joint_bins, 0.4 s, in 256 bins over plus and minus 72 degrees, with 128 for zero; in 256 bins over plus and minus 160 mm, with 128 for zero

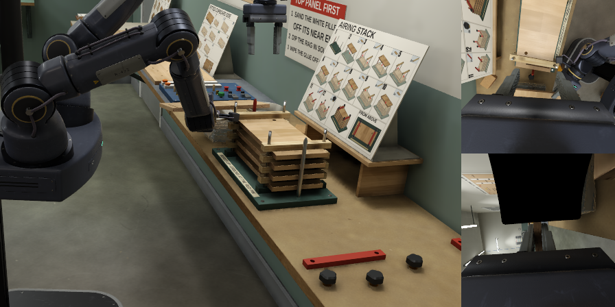R joints -15 69 12 92 -76 -43 100, 469 235 120, 12 98 -17, 6 -17 -98, 12. L joints -12 45 8 42 -18 93 -53, 608 120 328, 6 -14 -99, -94 -35 0, 66. Torso joints 510. Base. Camera 400 -1393 606, 9 93 -36, 100 -6 8

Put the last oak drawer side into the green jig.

127 109 131 145 155 128 117 0 128 128 128 128 128 128 128 153 128 128 128 128
